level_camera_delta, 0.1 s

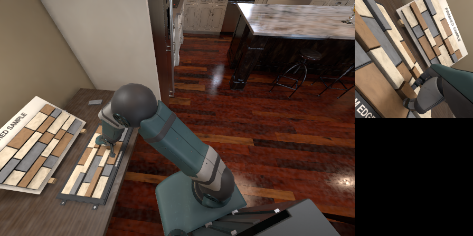R -394 711 348, 2 96 28, -100 0 10, 14, tips 16 26 124, 15 66 126, 6 44 63. Base. Camera 1573, 0 80 60, 100 0 0

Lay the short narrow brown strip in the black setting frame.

R500501500500500500507t500495500i500506500m500500502 B500500500
